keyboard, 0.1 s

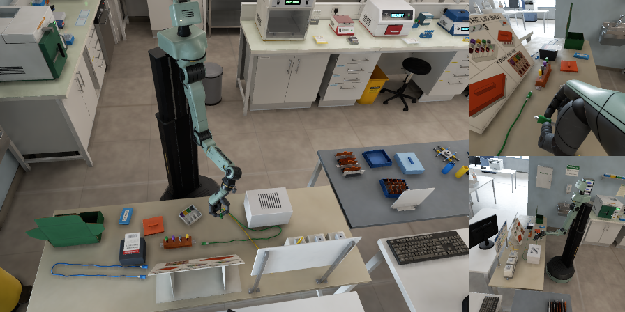R 13 1473 844, 26 84 -48, -97 22 -13, 3, tips 20 37 129, 25 64 132, 8 54 76, -14 52 68. Base. Camera 1571, 5 75 66, 100 -6 0

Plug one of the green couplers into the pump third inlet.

> f14 i1 q2 j2 x3 thumb 0 2 -1 index 1 -2 -2
